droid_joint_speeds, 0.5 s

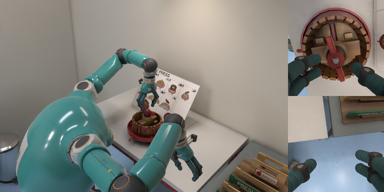R joints 144 104 -98 129 99 -86 115, 432 -320 178, 31 -6 -95, 45 -87 20, 59, tips 0 -39 145, 12 37 146, -12 38 146. L joints 128 72 -70 118 117 -98 -83, 398 149 194, 0 1 -100, 95 32 0, 45, tips 0 32 145, 12 -31 146, -12 -30 147. Torso joints 400. Base. Camera 81 -932 882, 23 84 -49, 97 -24 4

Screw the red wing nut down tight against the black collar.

[0.01, 0.00, 0.00, 0.00, 0.00, -0.01, 0.00, 0.52, 0.000, 0.000, 0.000, 0.000, 0.000, 0.000, 0.000, 0.000, 0.000, -0.06, 0.03, -0.09, 0.10, -0.09, 0.14, 0.01, 0.64, 0.000, 0.000, 0.000, 0.000, 0.000, 0.000, 0.000, 0.000, 0.000, -0.001, 0.000, 0.000, 0.000]
